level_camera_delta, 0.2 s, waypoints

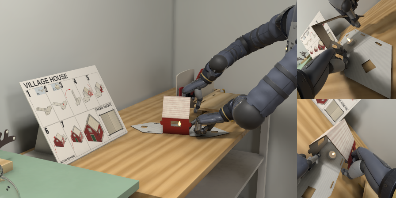R 178 442 1710, 1 100 5, -97 -1 23, 11, tips 15 29 124, 15 66 125, 6 43 74, -10 40 66, -21 39 60. L 204 529 1588, -28 95 8, 92 30 -27, 0, tips 33 -78 95, 29 -110 121, 5 -40 64, -10 -38 59, -22 -37 55. Base. Camera 520, 0 23 97, 100 0 0

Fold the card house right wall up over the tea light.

R499501500500500500491t501508498i501492498m500501500r500500500l500500499 L503509498497500496500t500500500i498519504m500500500r500500501l500500500 B500500500
